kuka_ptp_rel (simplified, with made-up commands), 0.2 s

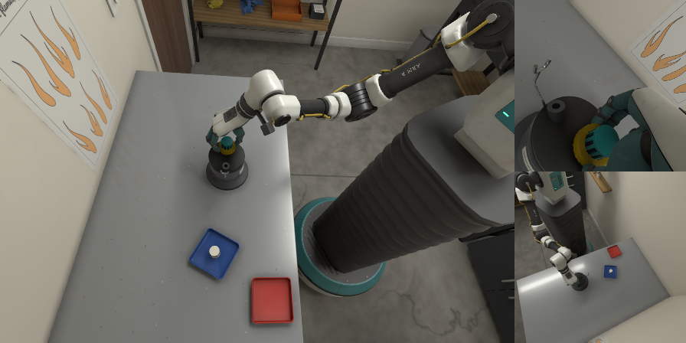R joints 17 20 95 12 -76 13, 526 -368 965, 0 0 -100, 98 -21 0, 43, tips 13 17 124, 25 76 125, 6 75 125, -10 43 56, -22 42 50. Torso joints 461. Base. Camera 681 40 1605, -27 -40 -88, -90 43 9

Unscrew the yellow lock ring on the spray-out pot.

PTP_REL {A1 1.98, A2 5.95, A3 -3.10, A4 19.93, A5 -0.16, A6 -23.00}
GRIP(28.0)
SET_thumb({thumb_x 1.3, thumb_y 0.1, thumb_z 0.7})
